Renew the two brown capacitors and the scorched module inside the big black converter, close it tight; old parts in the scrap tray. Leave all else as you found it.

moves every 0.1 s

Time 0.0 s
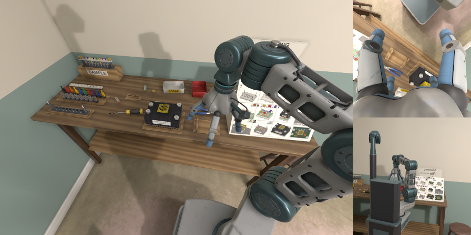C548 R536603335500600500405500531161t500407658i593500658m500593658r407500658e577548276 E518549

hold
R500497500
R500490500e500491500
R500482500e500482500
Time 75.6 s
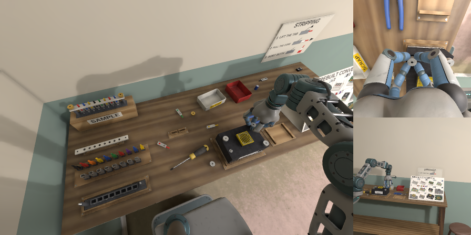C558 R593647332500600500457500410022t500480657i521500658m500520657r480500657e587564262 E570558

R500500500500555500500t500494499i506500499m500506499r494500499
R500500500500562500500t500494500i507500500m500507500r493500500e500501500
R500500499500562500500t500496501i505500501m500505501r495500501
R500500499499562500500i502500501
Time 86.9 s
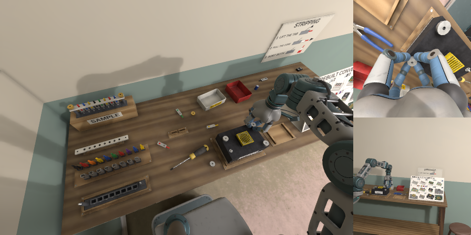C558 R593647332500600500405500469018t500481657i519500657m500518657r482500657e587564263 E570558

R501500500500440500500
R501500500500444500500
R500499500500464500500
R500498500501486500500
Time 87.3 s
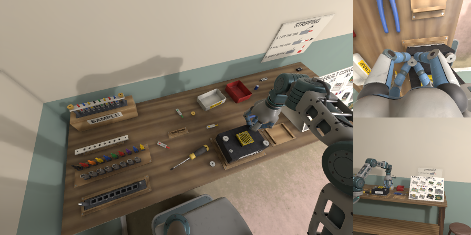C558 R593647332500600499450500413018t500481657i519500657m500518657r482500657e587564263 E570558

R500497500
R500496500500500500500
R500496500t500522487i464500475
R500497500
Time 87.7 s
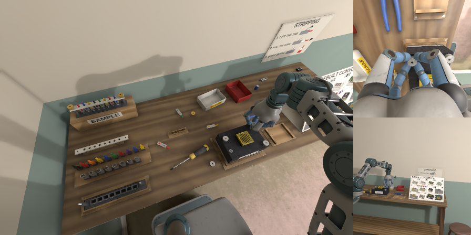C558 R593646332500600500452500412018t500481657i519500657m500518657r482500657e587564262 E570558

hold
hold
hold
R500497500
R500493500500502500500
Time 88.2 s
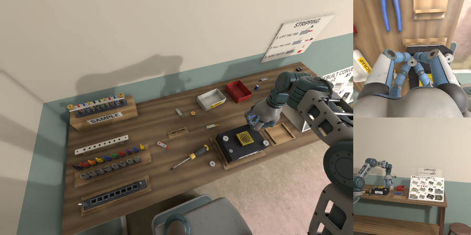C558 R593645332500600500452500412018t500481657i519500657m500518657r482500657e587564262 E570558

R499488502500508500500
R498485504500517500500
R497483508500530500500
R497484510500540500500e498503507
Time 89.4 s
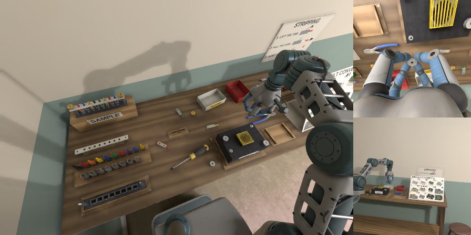C558 R589636344500600500421500562018t500481657i519500657m500518657r482500657e583565273 E570558

R496524511500553500500
R496529509500553500500e499511511
R497532508500553500500
R498533508501552500500
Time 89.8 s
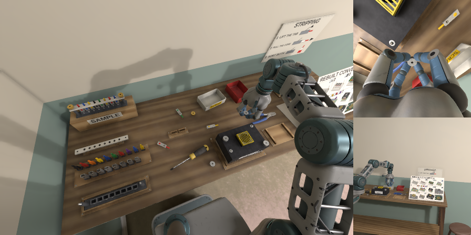C558 R588647348500600499486501599018t500481657i519500657m500518657r482500657e582569278 E570558

R498535507501546500500
R498535507501537500500t500521488i464499475m499465475r533499478
R499534504500525500500i464499474m499465475r533499478
R499530502500514500500i464499474m499465475r533499478
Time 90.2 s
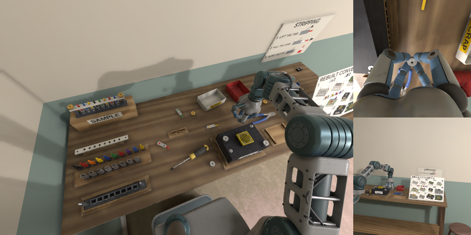C558 R587662351500600500539500592018t500481657i519500657m500518657r482500657e581573283 E570558

R500523500i464499474m499465475r533499478
R500515500501502500500i464499475m499465475r534499478
R500509499i464499475m499465475r534499478
R500505500i464499475m498465475r533499478
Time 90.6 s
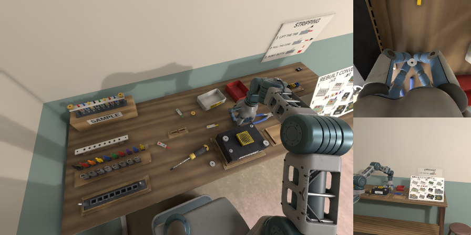C558 R587669351500600500544500590018t500481657i519500657m500518657r482500657e581576285 E570558

Ri464499474m498466475r533499477
Ri464499474m498466475r533499478
Ri464499474m498466475r533499478
Ri464499474m498466475r533499478
Ri464499474m498466475r533499478
Rt500511494i480499489m499481489r518499490
R500501500t500499500i500500501m500500501r500500501
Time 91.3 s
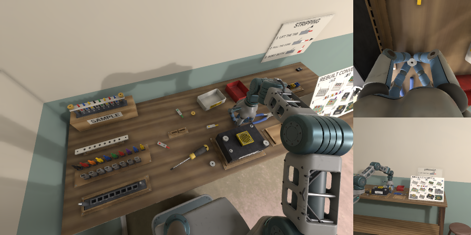C558 R587669352500600500544500590018t500481657i519500657m500518657r482500657e581576285 E570558

R500499500t500498500i502500500m500502500r498500500
R500495500t500496500i504500500m500504500r496500500
R500487500500500500500t500494500i507500499m500508499r492500499
R500475500500502500500t500493500i507500499m500508499r492500499
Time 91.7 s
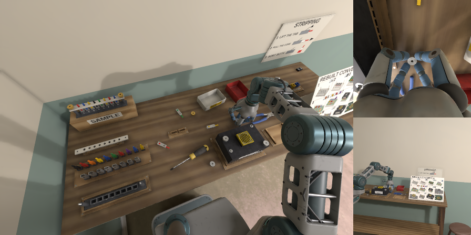C558 R587667351500600500544500590027t500476657i523500657m500522657r478500657e581575284 E570558

R500463499500505500500t500496500i505500500m500506500r495500500
R500453500500508500500i502500500m500502500
R498450497499513500500
R494453493499520500500
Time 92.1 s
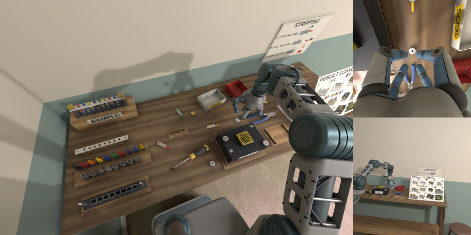C558 R587652351500600501552499585037t500472657i528500657m500528657r473500657e580568280 E570558

R489463486499529500500e495483483
R482476477500538500500e494481477
R477488470500545500500e493480472
R473495467499550500500
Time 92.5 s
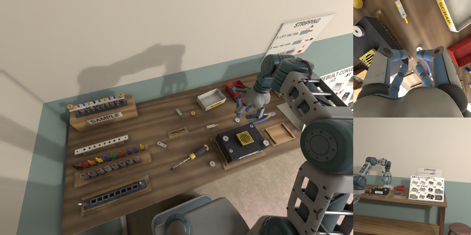C558 R580638343500600501589499546037t500472657i528500657m500527657r473500657e578560271 E570558

R472499465499552501500
R471500464500553501500
R471500463500553500500
R471500464499553500500
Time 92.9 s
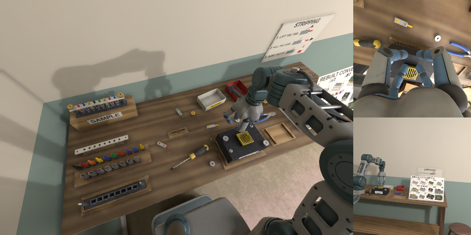C558 R568638328501600501596500472037t500472657i528500657m500527657r473500657e574552258 E570558

R473502467499549501500
R477507472500543501500
R484512479499533501500
R490517487499521500500
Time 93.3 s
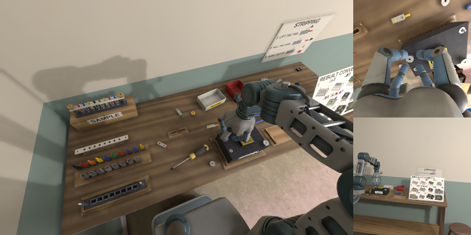C558 R558640316500600501563500422037t500472657i528500657m500527657r473500657e572549250 E570558

R495517494499511500500
R498514497
R500510499
R501507500
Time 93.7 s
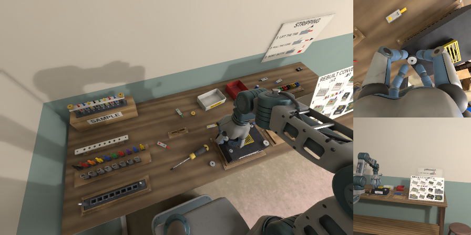C558 R557646314500600500555500416037t500472657i528500657m500527657r473500657e571549251 E570558

hold
R500501500
hold
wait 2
R500500500500502500500t500504500i496500500m500496500r505500500
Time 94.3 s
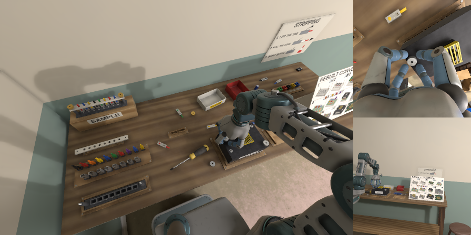C558 R557647314500600500555500416036t500472657i528500657m500527657r473500657e571549252 E570558

R500500500500503500500
R500500500500503500500i496500500m500496500
Rt500504500i496500500m500496500r505500500
Ri496500500m500496500r505500500
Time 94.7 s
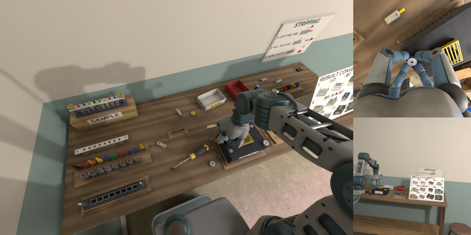C558 R557647314500600500552500414026t500477657i523500657m500522657r479500657e571549252 E570558

R500500500500496500500t500504500i496500500m500496500
R500500500500475500500t500504500i496500500m500496500r501500500
R500500500500453500500t500502500i501500500m500498500
R500501500500441500500t500507496i487500494m500487494r515500493
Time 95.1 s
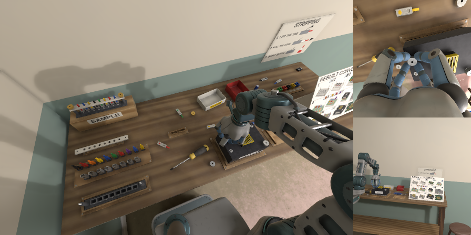C558 R557647314500600500583500445022t500480657i521500658m500521658r478500658e571549252 E570558

R501501499500439500500t500516491i474500485m500474485r529500484
R501501500500438501500t500522486i465500476m500465476r535500476
R500500500500438500500i466500477m500467477r533500477
R500500500500438500500
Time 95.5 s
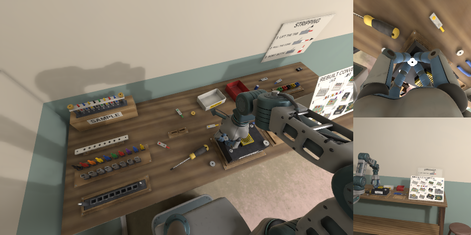C558 R557647314500600500598500519018t500482656i519500657m500518657r483500657e572550252 E570558

R500500500500439500500t500520488
R500500500500439500500
R500500500500438500500
R500500500500438500500
